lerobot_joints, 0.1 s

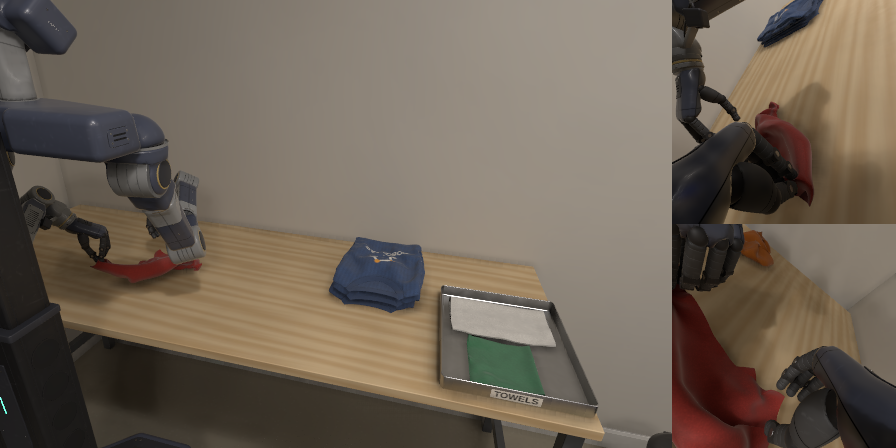R joints -11 37 -20 68 43 -80 -54, 488 83 112, 0 2 -100, 9 100 2, 36, tips 15 21 124, 21 73 125, 4 73 125, -13 73 122, -28 75 109. L joints 41 -20 -14 125 36 -98 -74, 298 167 107, 3 -6 -100, -61 79 -6, 0, tips 15 -39 125, 21 -51 126, 5 -44 124, -12 -47 122, -27 -49 110. Torso joints 681. Base. Camera -624 -799 734, 90 20 -40, 24 -97 4
{"right_j1.pos": -11.3, "right_j2.pos": 37.1, "right_j3.pos": -19.8, "right_j4.pos": 67.9, "right_j5.pos": 42.8, "right_j6.pos": -80.2, "right_j7.pos": -53.5, "right_grip.pos": 38, "right_thumb_x.pos": 15.1, "right_thumb_y.pos": 21.2, "right_thumb_z.pos": 124.3, "right_index_x.pos": 21.2, "right_index_y.pos": 72.5, "right_index_z.pos": 125.3, "right_middle_x.pos": 3.8, "right_middle_y.pos": 72.5, "right_middle_z.pos": 125.4, "right_ring_x.pos": -12.8, "right_ring_y.pos": 72.9, "right_ring_z.pos": 121.7, "right_little_x.pos": -27.8, "right_little_y.pos": 74.9, "right_little_z.pos": 109.0, "left_j1.pos": 41.5, "left_j2.pos": -19.7, "left_j3.pos": -13.5, "left_j4.pos": 125.1, "left_j5.pos": 36.1, "left_j6.pos": -97.6, "left_j7.pos": -73.9, "left_grip.pos": 0, "left_thumb_x.pos": 14.8, "left_thumb_y.pos": -39.0, "left_thumb_z.pos": 124.7, "left_index_x.pos": 21.5, "left_index_y.pos": -51.1, "left_index_z.pos": 125.9, "left_middle_x.pos": 4.7, "left_middle_y.pos": -44.0, "left_middle_z.pos": 123.8, "left_ring_x.pos": -12.4, "left_ring_y.pos": -47.2, "left_ring_z.pos": 121.7, "left_little_x.pos": -27.1, "left_little_y.pos": -49.1, "left_little_z.pos": 109.6, "t1.pos": 681.0, "forward.pos": 0.0, "left.pos": 0.0, "turn_left.pos": 0.0}

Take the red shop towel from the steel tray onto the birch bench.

{"right_j1.pos": -14.5, "right_j2.pos": 38.7, "right_j3.pos": -20.6, "right_j4.pos": 63.2, "right_j5.pos": 42.9, "right_j6.pos": -76.8, "right_j7.pos": -53.9, "right_grip.pos": 38, "right_thumb_x.pos": 15.2, "right_thumb_y.pos": 21.0, "right_thumb_z.pos": 124.3, "right_index_x.pos": 21.2, "right_index_y.pos": 72.6, "right_index_z.pos": 125.3, "right_middle_x.pos": 3.8, "right_middle_y.pos": 72.6, "right_middle_z.pos": 125.3, "right_ring_x.pos": -12.8, "right_ring_y.pos": 73.0, "right_ring_z.pos": 121.7, "right_little_x.pos": -27.7, "right_little_y.pos": 74.5, "right_little_z.pos": 108.8, "left_j1.pos": 41.5, "left_j2.pos": -19.6, "left_j3.pos": -13.4, "left_j4.pos": 125.2, "left_j5.pos": 36.2, "left_j6.pos": -97.7, "left_j7.pos": -73.9, "left_grip.pos": 0, "left_thumb_x.pos": 16.3, "left_thumb_y.pos": -52.5, "left_thumb_z.pos": 120.0, "left_index_x.pos": 20.5, "left_index_y.pos": -42.5, "left_index_z.pos": 122.5, "left_middle_x.pos": 4.3, "left_middle_y.pos": -43.5, "left_middle_z.pos": 124.0, "left_ring_x.pos": -12.4, "left_ring_y.pos": -47.9, "left_ring_z.pos": 121.7, "left_little_x.pos": -27.1, "left_little_y.pos": -49.1, "left_little_z.pos": 109.6, "t1.pos": 681.0, "forward.pos": 0.0, "left.pos": -0.2, "turn_left.pos": 0.0}
